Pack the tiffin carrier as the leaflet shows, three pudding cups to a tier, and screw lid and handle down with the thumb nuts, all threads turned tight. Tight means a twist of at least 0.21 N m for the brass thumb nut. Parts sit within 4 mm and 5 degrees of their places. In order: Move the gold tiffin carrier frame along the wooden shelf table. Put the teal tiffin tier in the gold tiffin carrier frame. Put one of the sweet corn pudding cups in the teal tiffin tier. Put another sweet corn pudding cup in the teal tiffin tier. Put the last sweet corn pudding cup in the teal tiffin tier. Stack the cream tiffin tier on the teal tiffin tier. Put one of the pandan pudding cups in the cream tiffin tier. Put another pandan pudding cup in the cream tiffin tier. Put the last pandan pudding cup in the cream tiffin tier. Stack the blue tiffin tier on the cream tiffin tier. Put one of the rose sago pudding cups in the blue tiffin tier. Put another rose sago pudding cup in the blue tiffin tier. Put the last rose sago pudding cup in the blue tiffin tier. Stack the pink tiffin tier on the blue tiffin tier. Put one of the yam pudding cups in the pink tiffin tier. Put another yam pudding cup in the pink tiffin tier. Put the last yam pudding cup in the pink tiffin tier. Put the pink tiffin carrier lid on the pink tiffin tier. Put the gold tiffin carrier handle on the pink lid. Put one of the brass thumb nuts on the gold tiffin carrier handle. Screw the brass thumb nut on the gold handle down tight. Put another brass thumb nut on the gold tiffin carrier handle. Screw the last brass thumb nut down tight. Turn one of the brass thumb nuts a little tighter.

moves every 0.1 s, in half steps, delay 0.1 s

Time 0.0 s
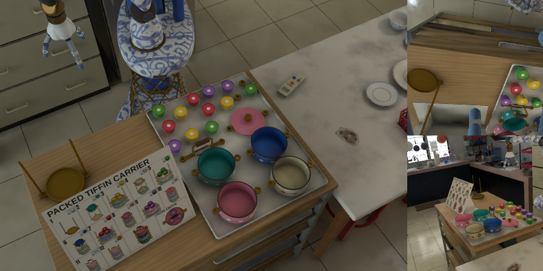C557 R383776518500600500599500513142t500418647i571541647m429541647e420721591

hold
R500496500
R500484500e500484500
R500470500e500468500
R500458500e500460500
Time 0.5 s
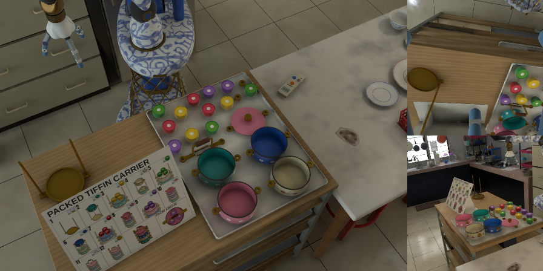C557 R383772518500600500599500513142t500418647i571541647m429541647e420717591

R500450500e498460499
R500450500e500460500
R500456500e500460500
R500460500e500460500
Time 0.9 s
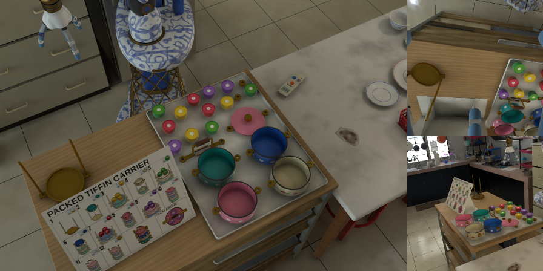C557 R383762518500600500599500513142t500418647i571541647m429541647e420709591

R500462500e500460500
R500460500e500460500
R500460500e500460500
R500462500e500460500
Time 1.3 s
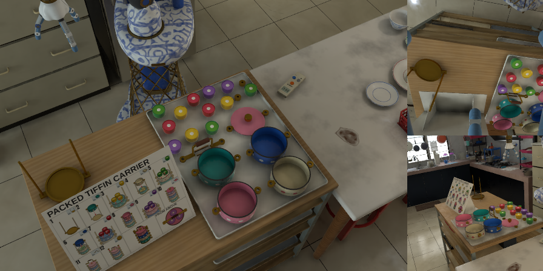C557 R383753518500600500599500513142t500418647i571541647m429541647e420700591

R500462500e500460500
R500466500e500460500
R500480500e502466501
hold
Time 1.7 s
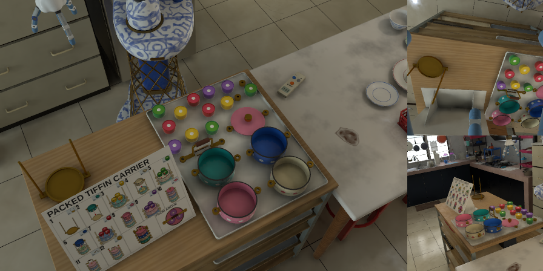C557 R383747518500600500599500513142t500418647i571541647m429541647e420691591

hold
hold
hold
hold
hold
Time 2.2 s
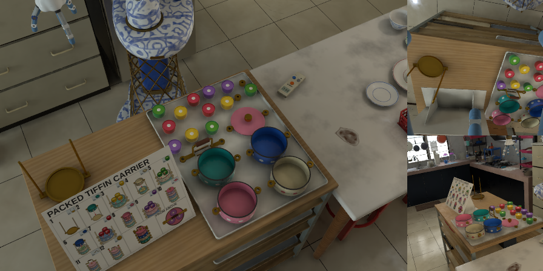C557 R383747518500600500599500513142t500418647i571541647m429541647e420691591

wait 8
B502499503
B508498512
B517495526
B526492540
B533491551
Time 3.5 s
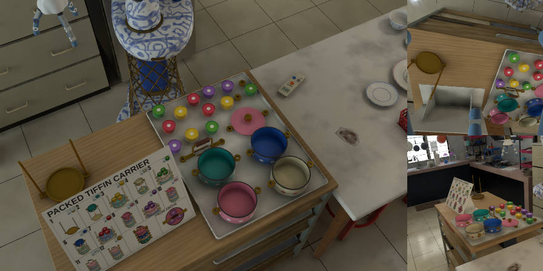C557 R388746511500600500598500518142t500418647i571541647m429541647e421691583

B538490557
B540490560
B539490560
B536490555
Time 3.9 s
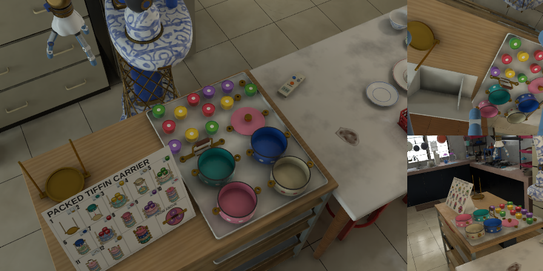C557 R406747487500600500594500535142t500418647i571541647m429541647e427691564

B530491546
B523494535
B514496521
hold
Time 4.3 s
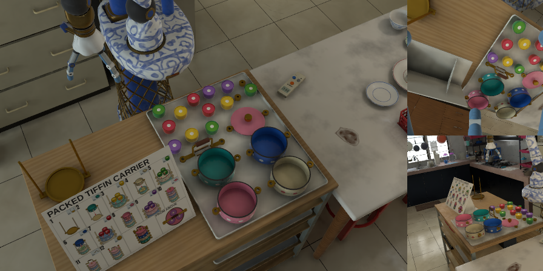C557 R422747472500600500588500547142t500418647i571541647m429541647e431691553

hold
hold
hold
hold
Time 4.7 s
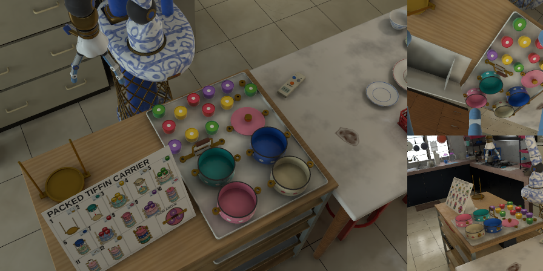C557 R422747471500600500588500547142t500418647i571541647m429541647e431691552

hold
hold
hold
R497478497500502500500
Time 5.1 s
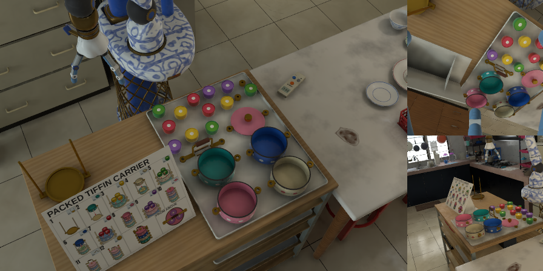C557 R422747471500600500588500547142t500418647i571541647m429541647e431691552

R490464491500510500500
R472502467500530500500
R452552442500550500500
R444582434500556500500
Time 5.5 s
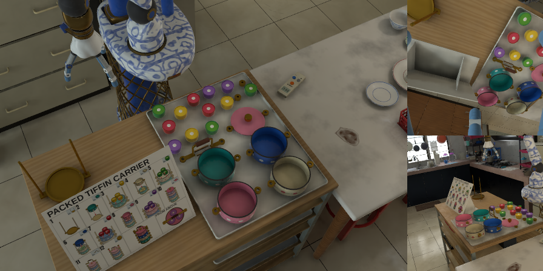C557 R416748465500600500596500527142t500418647i571541647m429541647e426694545

R446590436500556500500
R446592441498556501500
R447594439498556501500
R449594439498554501500
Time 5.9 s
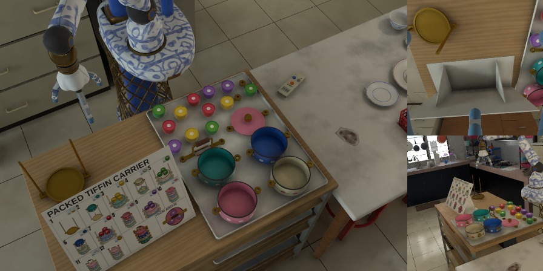C557 R405768451501600501599499485142t500418647i571541647m429541647e418702531

R447594439498554501500
R446596441498556501500
R446596441498556501500
R448596443498554501500
